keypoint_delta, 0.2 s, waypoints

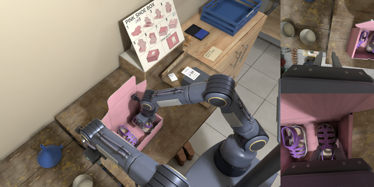R 28 1086 610, -6 100 6, 64 0 77, 42. L -149 954 378, 0 100 0, 64 0 77, 30. Base. Camera 1124, 0 81 59, 100 0 0

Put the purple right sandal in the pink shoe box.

R501506500491500487510500512 L500500500 B500500500
